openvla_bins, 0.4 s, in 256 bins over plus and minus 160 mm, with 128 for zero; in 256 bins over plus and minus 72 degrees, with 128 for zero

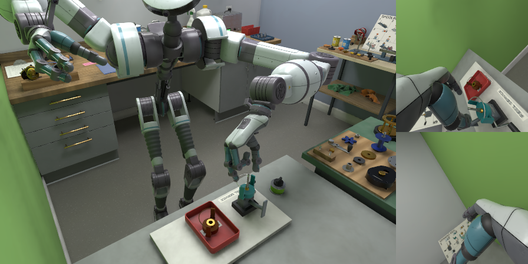R -262 -156 643, 89 46 -1, -20 36 -91, 119, tips 21 -14 152, 30 130 154, 6 130 155. L 143 118 839, 19 96 21, 83 -27 48, 37, tips 21 -18 153, 21 -97 154, 9 -54 93. Base. Camera 735, 0 -84 -54

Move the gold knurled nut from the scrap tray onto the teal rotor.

128 128 128 128 128 128 255 128 128 128 128 128 128 128 128 128 108 130 111 145 157 167 57 128 125 128 128 132 128 128 128 128 128 128 128
